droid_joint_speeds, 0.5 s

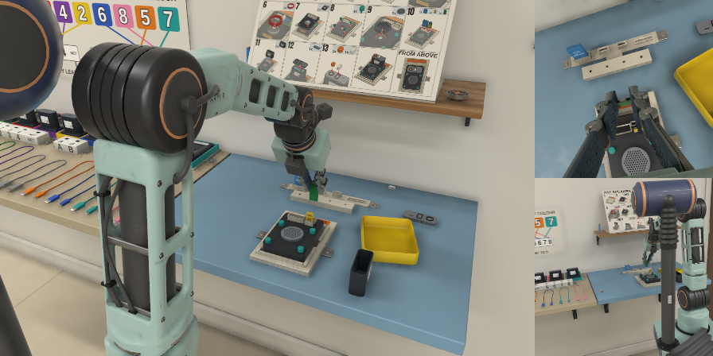R joints -14 2 0 112 2 31 -1, 551 130 116, 55 15 -82, 24 -97 -1, 19. Torso joints 143. Base. Camera -148 -317 578, 68 56 -48, 63 -77 -1

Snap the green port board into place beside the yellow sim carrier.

[0.02, -0.10, -0.02, 0.20, 0.05, -0.10, -0.07, 0.95, 0.000, 0.000, 0.000, 0.000]
